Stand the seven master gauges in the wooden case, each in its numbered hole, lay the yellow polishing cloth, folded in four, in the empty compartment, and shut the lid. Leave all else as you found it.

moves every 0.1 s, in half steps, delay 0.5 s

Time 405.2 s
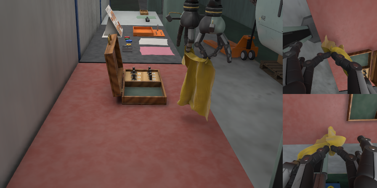C523 R551574539500600500491500600000t500490645i523577645m500508646r477578645e568476607 L568574515500600499405500531000t500512643i523423645m500495644r477423645e556476446

hold
hold
hold
hold
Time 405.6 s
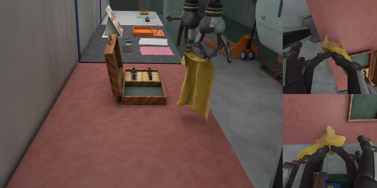C523 R551574539500600500491500600000t500490645i523577645m500508646r477578645e568476607 L568574515500600499405500531000t500512643i523423645m500495644r477423645e556476446

hold
hold
hold
hold
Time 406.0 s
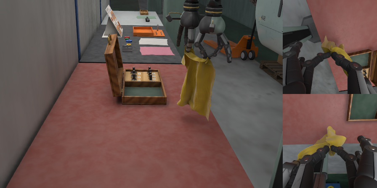C523 R551574539500600500491500600000t500490645i523577645m500508646r477578645e568476607 L568574515500600499405500531000t500512643i523423645m500495644r477423645e556476446

hold
R489520488 L487520488
R471542477498500499500 L471542477
R452552465497500497500 L452552463
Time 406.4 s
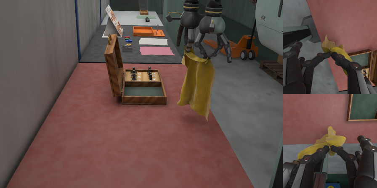C523 R551574539500600500491500600000t500490645i523577645m500508646r477578645e568476607 L568574515500600499405500531000t500512643i523423645m500495644r477423645e556476446

R439550459497500497500 L438548455
R432550455495500496500 L433548451
R434548454494500498500 L435548452e492526464
R438554457494500498500 L438556455
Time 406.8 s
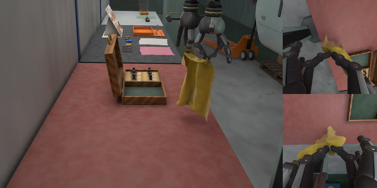C523 R551575539500600500491500600000t500490645i523577645m500508646r477578645e567476606 L567576514500600499405500531000t500512643i523423645m500495644r477423645e555477446

R441564460494500498500e463544450 L441564458
R442576462494500498500e464550446 L445576461
R444586465496500499500 L447586462
R447588466496500499500 L449586462
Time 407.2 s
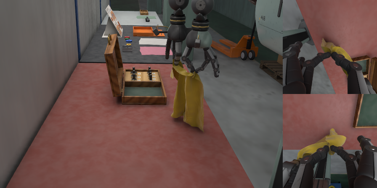C523 R538587531503600497491503600000t500490645i523577645m500508646r477578645e557484597 L554587506501600500405501530000t500512643i523423645m500495644r477423645e552485438

R448588464494500498500 L449586462
R448586464 L448586464
R446584463496500501500 L447584462
R444576463 L445574459e494550500
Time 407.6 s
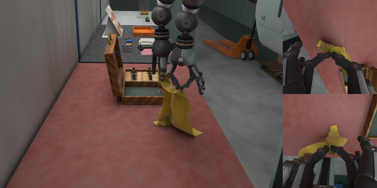C523 R524601522506600493491507599000t500490645i523577645m500508646r477578645e549494586 L540602497501600499405501531000t500512643i523423645m500495644r477423645e550493433

R442568462 L441568458e495544503
R439562459 L439560459e496552501
R440556462e512586401 L443554460e499560498
R451544469e519584406 L453542468e498550501
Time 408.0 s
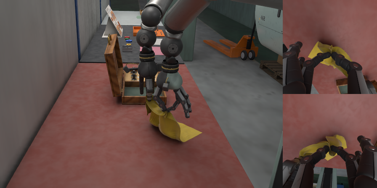C523 R512621514508599491491510599000t500490645i523577645m500508646r477578645e543508574 L529621489501600500405501530000t500512643i523423645m500495644r477423645e547506431

R467530478499502502500e526570418 L467530476e501538504
R484512491 L484512489e501524502
L499502498e499514504
R503496503 Le498504506
